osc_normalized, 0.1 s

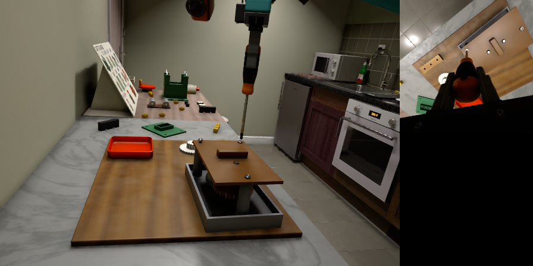R 680 -120 296, -2 0 -100, 18 98 0, 33. Camera 775 509 334, 0 -95 -32, -100 -4 9

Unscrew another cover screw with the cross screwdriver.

[0.001, 0.000, 0.003, -0.002, 0.004, -0.320, 0.57]
